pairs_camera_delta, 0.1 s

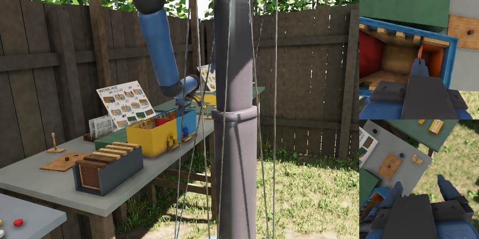R 243 -298 1744, -9 70 71, 96 -13 25, 94. L -8 -20 1639, -34 81 48, 52 -26 81, 2. Base. Camera 505, -6 -97 -25

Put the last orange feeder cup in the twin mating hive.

R: position x=+0 y=+0 z=+0 | L: position x=-1 y=+1 z=+0 rotation rx=-0.1 ry=+0.0 rz=+0.0 grip=+12
